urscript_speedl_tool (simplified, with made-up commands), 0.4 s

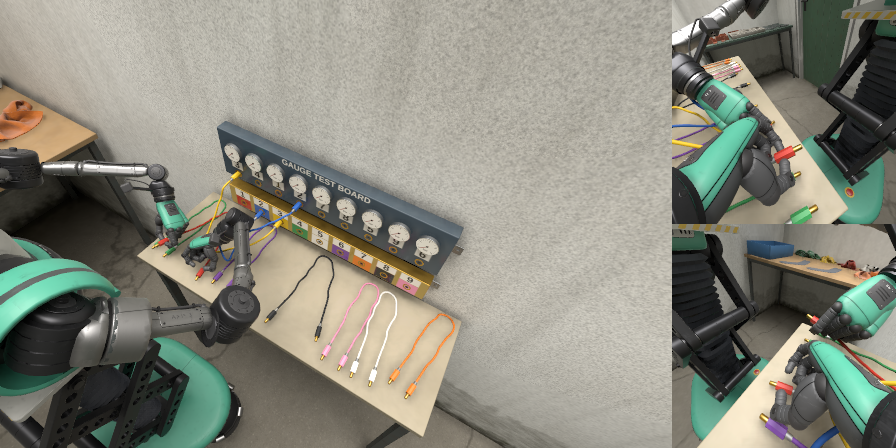R -343 928 549, -14 88 -46, -96 0 28, 15, tips 17 26 107, 17 68 108, 6 44 74, -10 40 67, -21 39 60. L -461 901 619, -30 89 -36, -77 0 63, 3, tips 18 -35 105, 18 -60 106, 6 -46 62, -11 -43 55, -22 -42 50. Base. Camera 967, 7 77 63, 100 -8 0

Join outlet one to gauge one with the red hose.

right: speedl(in_tool([-0.020, 0.011, 0.027, 0.10, 0.00, -0.15]), a=5)
right: rq_move(217)
right: set_thumb([0.000, 0.000, 0.000])
right: set_index([0.000, 0.000, 0.000])
right: set_middle([0.000, 0.000, 0.000])
right: set_ring([0.000, 0.000, 0.000])
right: set_little([0.000, 0.000, 0.000])
left: speedl(in_tool([0.000, 0.000, 0.000, 0.00, 0.00, 0.00]), a=5)
left: rq_move(255)
left: set_thumb([0.000, 0.000, 0.000])
left: set_index([0.000, 0.000, 0.000])
left: set_middle([0.000, 0.000, 0.000])
left: set_ring([0.000, 0.000, 0.000])
left: set_little([0.000, 0.000, 0.000])
set_base([0.000, 0.000, 0.000])
